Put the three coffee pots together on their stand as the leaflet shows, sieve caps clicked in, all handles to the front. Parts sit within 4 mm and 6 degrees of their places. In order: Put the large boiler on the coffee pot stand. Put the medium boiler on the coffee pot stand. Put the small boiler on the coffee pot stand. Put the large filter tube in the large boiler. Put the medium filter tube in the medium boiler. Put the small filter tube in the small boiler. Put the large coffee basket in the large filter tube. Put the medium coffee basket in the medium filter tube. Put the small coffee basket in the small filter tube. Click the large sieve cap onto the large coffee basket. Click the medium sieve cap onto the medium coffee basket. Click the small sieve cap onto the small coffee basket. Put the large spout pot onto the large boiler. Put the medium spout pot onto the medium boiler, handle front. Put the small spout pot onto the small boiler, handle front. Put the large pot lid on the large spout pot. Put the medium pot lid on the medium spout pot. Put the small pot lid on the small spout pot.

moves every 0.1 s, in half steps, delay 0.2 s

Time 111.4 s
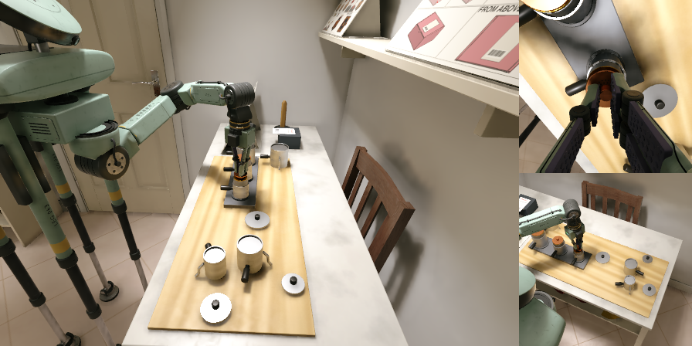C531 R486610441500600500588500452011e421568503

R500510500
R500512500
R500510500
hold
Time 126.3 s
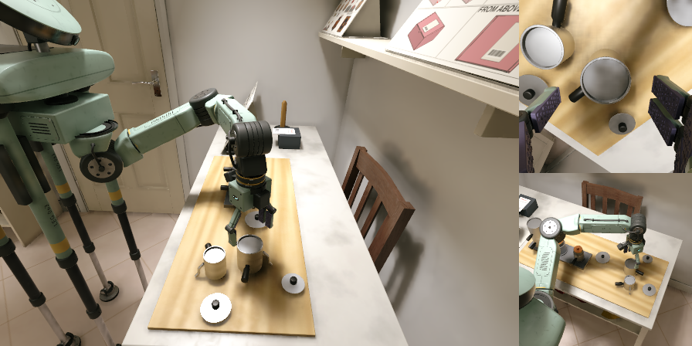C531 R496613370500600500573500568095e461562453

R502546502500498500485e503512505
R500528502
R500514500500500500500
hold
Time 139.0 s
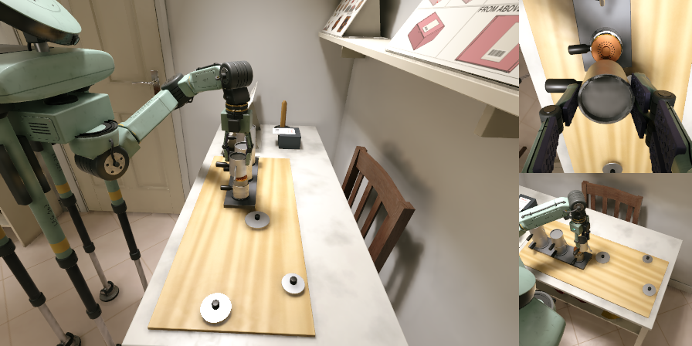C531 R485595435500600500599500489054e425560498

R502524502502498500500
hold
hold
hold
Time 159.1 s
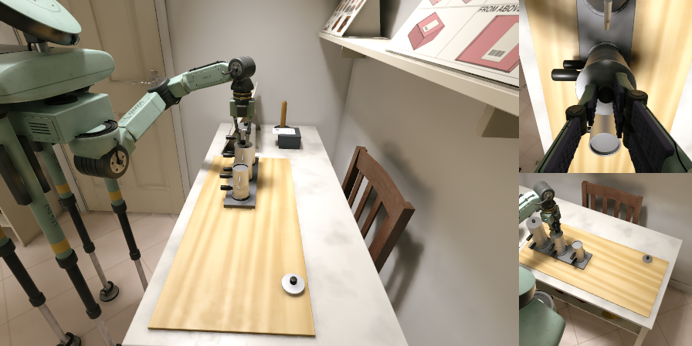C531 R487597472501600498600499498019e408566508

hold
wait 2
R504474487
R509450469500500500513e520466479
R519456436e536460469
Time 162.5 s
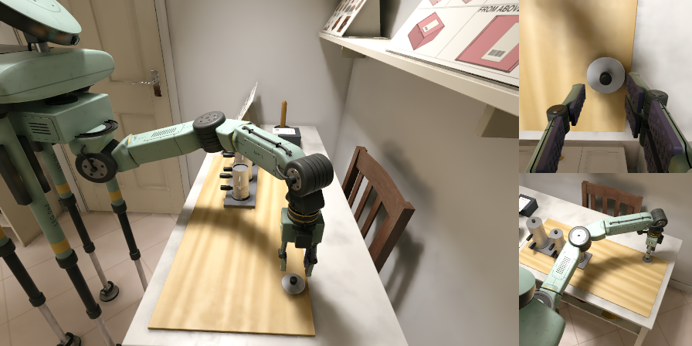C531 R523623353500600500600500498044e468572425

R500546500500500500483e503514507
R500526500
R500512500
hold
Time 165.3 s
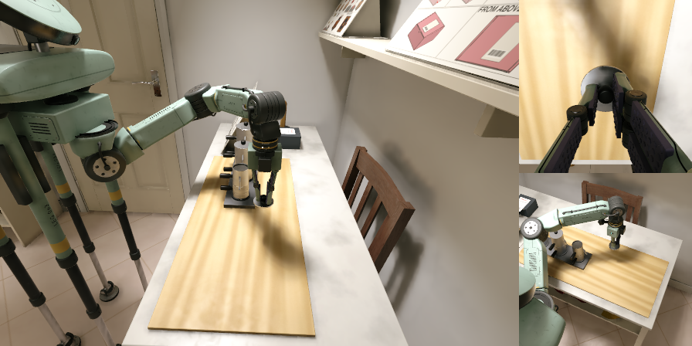C531 R502603402501600500600499498015e448561476

R460468595e436496564
R459472597e435500560
R459478597e432502557
R460492591e428500553
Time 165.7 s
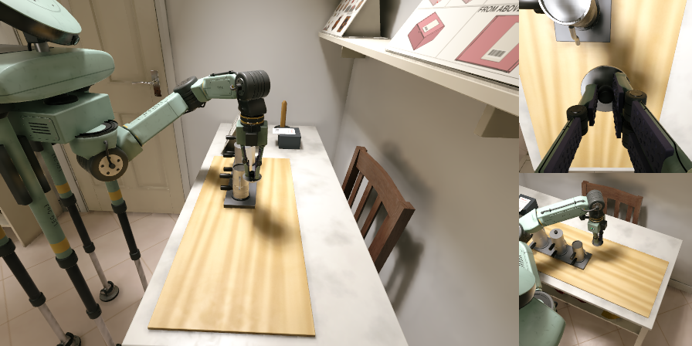C531 R495597420501600500600499498015e438560487

R467508578e436504544
R480524547e462514530
R492532521e485518518
R499522506e497510506
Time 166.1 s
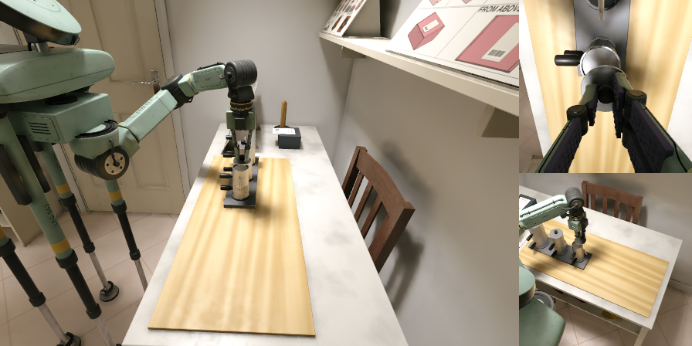C531 R487595439501600500600499498015e423560498

R500508502e498502502
hold
hold
R500504500
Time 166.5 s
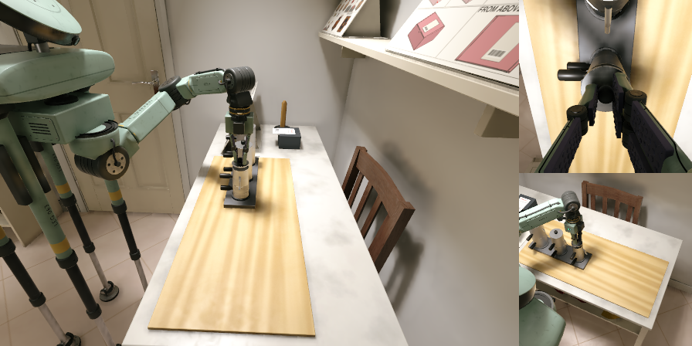C531 R486599442500600500600500498015e421563500

R500508500
R500510500
R500512500
R500512500
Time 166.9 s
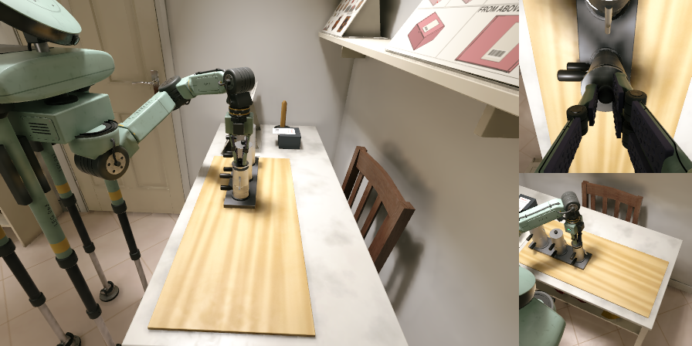C531 R486600442500600500600500498015e421563501

R500510500500500500516
R500506500
hold
hold
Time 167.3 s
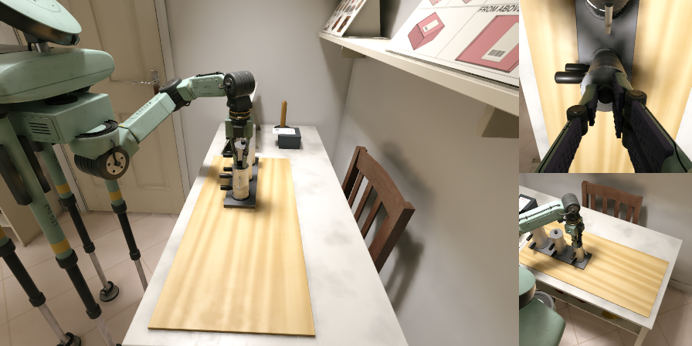C531 R486603442500600500600500498018e422565501

hold
hold
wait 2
R500472498
R501444492500500500538e503470484
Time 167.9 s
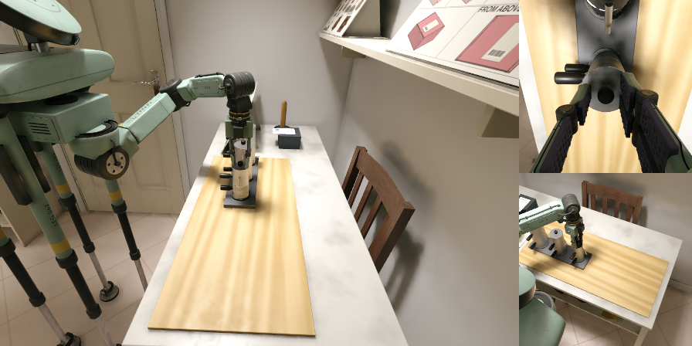C531 R486603442500600500600500498031e422565501

R499432467e513458472
R497432443e525456462
R497442422e534456453
R498456415e537460449
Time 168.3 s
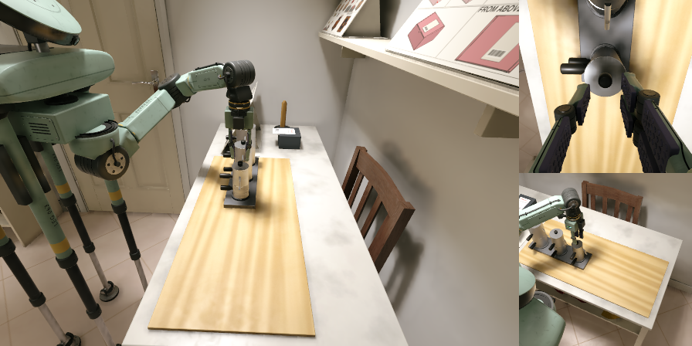C531 R486593439500600500600500498037e423559498

R497468410e539466448
R498478413e547486451
R499500435e546514467
R499518457e533520483
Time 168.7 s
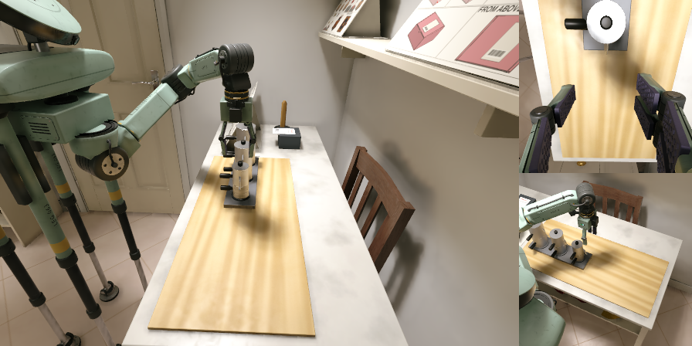C531 R485583421500600500600500498070e431550487

R500516478
hold
hold
hold
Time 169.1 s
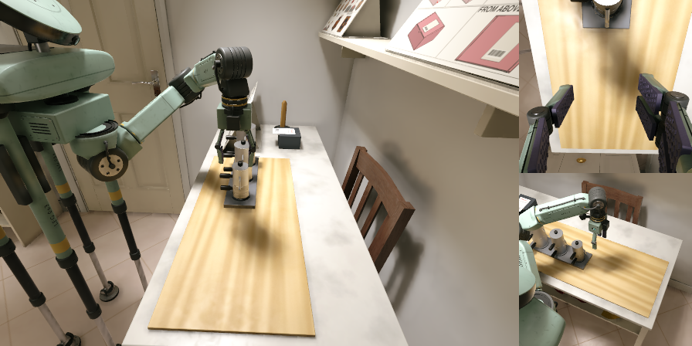C531 R485584410500600500600500498070e438552482

hold
hold
hold
hold
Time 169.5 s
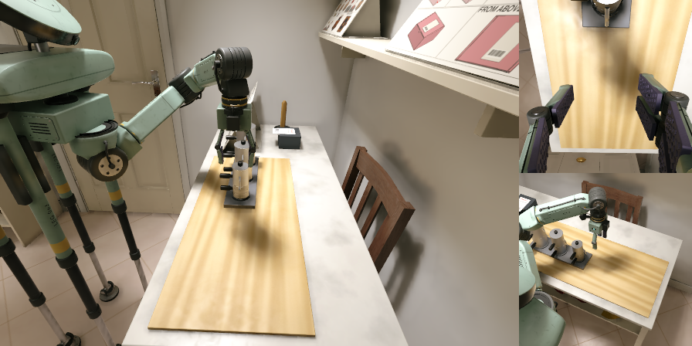C531 R485584410500600500600500498070e438552482

hold
hold
hold
hold
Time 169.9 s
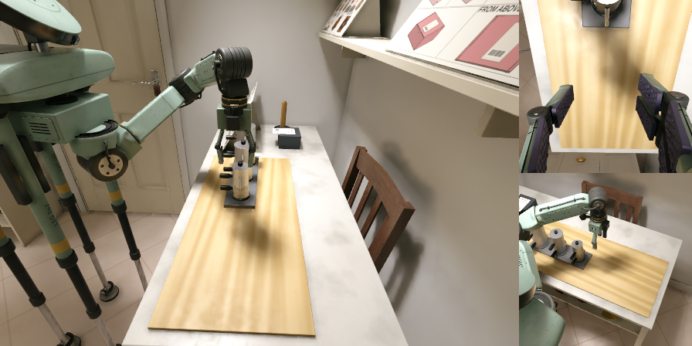C531 R485584410500600500600500498070e438552482

hold
hold
hold
hold
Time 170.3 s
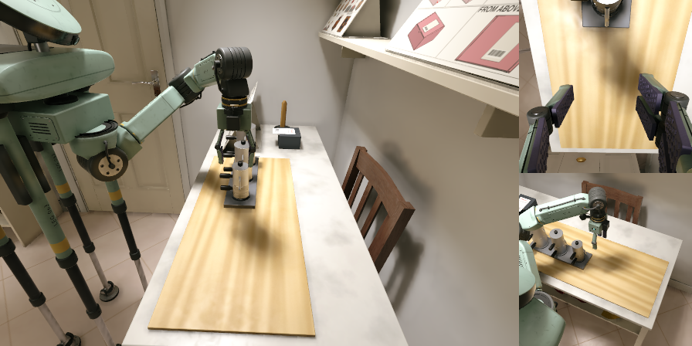C531 R485584410500600500600500498070e438552482

done
